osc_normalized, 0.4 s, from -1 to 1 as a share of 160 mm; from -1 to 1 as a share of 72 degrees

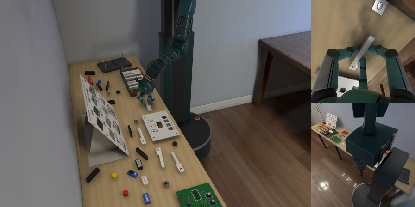R 314 -356 22, 0 0 -100, 9 100 0, 31, tips 0 -24 152, 21 12 153, -20 12 152. Base. Camera 1615 -692 954, -78 23 -58, 31 95 -3

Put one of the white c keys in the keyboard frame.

[-0.002, -0.004, -0.005, 0.000, 0.000, 0.000, 0.65, 0.000, 0.019, 0.006, -0.024, -0.019, 0.000, 0.023, -0.009, 0.001, 0.000, 0.000, 0.000]
